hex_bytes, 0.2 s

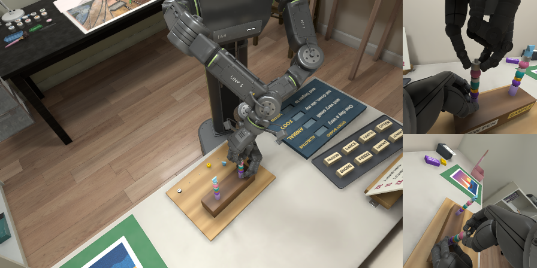R 30 740 491, 0 100 0, -90 0 -44, 10, tips 11 28 104, 20 49 105, 4 52 105, -9 36 47, -18 35 43. L 31 825 493, -47 74 -48, -67 5 74, 10, tips 13 -27 104, 20 -50 105, 4 -49 104, -9 -36 47, -18 -35 43. Base. Camera 906, -10 77 63, 99 13 0

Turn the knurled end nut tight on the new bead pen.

8027FD8037F97FF32ABED8077C28008018598018008328018017E381D7FC7FA8137FD7FC7FE800800800FFF8008008008027F38008067F3805800800800800800800800800800
